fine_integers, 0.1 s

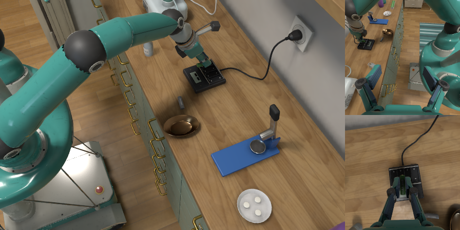R 722 -90 85, 51 -4 -86, -9 -100 -1, 13. L 356 146 286, 12 -75 -65, -99 -10 -6, 96. Camera 327 -723 903, 21 49 -84, 92 -40 0
72165,-8993,8466,30056,-1394,8366,1264,35605,14591,28650,18046,-16726,8892,9600

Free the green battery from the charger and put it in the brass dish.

69483,-12022,8829,29523,-3538,8004,0,35617,14598,28646,18067,-16743,8890,9600
